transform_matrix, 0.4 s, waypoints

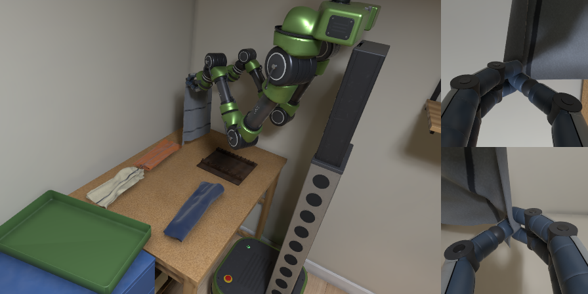R 617 -281 406, 91 -6 -41, 40 -9 91, 0, tips 0 -5 145, 12 2 147, -12 2 146. L 620 -40 426, 86 -30 -41, -40 10 -91, 0, tips 0 2 144, 12 0 145, -12 -2 147. Base. Camera -156 1123 939, 37 -77 -52, -86 -50 13
right matrix: 0.092 0.404 0.910 0.617 0.994 -0.092 -0.060 -0.281 0.059 0.910 -0.410 0.406; gripper: 0.000; thumb: 0.000 -0.005 0.145; index: 0.012 0.002 0.147; middle: -0.012 0.002 0.146
left matrix: -0.313 -0.404 0.859 0.620 -0.949 0.098 -0.300 -0.040 0.037 -0.909 -0.414 0.426; gripper: 0.000; thumb: 0.000 0.002 0.144; index: 0.012 0.000 0.145; middle: -0.012 -0.002 0.147
base: 0.000 0.000 0.000

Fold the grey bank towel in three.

right matrix: 0.072 0.371 0.926 0.620 0.997 -0.030 -0.066 -0.280 0.003 0.928 -0.372 0.428; thumb: 0.000 0.017 0.132; index: 0.012 -0.018 0.136; middle: -0.012 -0.015 0.137
left matrix: -0.306 -0.369 0.877 0.622 -0.952 0.119 -0.282 -0.034 0.000 -0.922 -0.388 0.434; thumb: 0.000 -0.018 0.132; index: 0.012 0.016 0.136; middle: -0.012 0.016 0.136
